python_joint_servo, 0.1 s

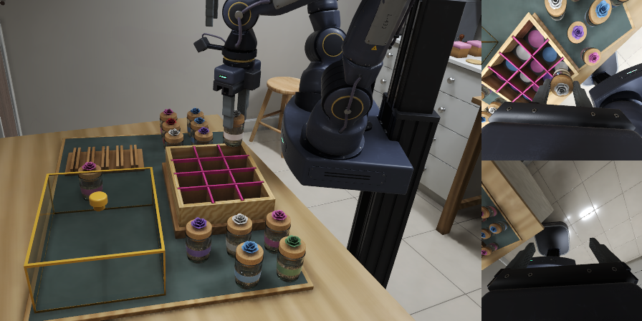R joints -12 13 11 91 -21 85 26, 414 -165 1124, 0 0 -100, 0 -100 0, 110. L joints -2 -6 -8 122 -23 63 -24, 304 298 1010, 0 0 -100, -46 -89 0, 44. Torso joints 509. Base. Camera 266 1158 1384, 2 -87 -48, -100 -6 7
right.servo_j([-0.208, 0.224, 0.183, 1.585, -0.364, 1.483, 0.450])
right.gripper.move(0.110)
left.servo_j([-0.027, -0.100, -0.146, 2.133, -0.405, 1.101, -0.416])
left.gripper.move(0.044)
torso.move(0.509)
base.move(0.000, 0.000, 0.000)

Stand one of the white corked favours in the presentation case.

left.servo_j([-0.020, -0.089, -0.152, 2.150, -0.410, 1.070, -0.416])
left.gripper.move(0.034)
